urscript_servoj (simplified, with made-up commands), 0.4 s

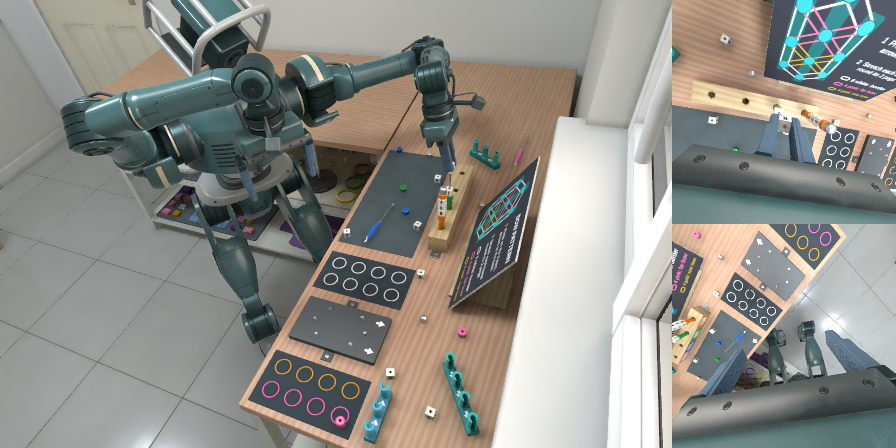R joints 134 13 -102 79 -48 97 -116, 416 -17 1100, 0 0 -100, 0 -100 0, 110. L joints 92 82 -73 119 87 -97 75, 405 384 945, 26 7 -96, 61 -78 11, 16. Torso joints 272. Base. Camera 1105 -186 1638, -68 25 -69, 46 88 -13
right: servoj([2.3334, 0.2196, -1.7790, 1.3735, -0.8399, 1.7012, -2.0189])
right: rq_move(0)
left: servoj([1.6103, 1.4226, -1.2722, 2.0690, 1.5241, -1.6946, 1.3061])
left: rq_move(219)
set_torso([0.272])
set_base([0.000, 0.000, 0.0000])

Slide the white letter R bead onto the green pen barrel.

left: servoj([1.5964, 1.4300, -1.2787, 2.0776, 1.5150, -1.6768, 1.3082])
left: rq_move(255)
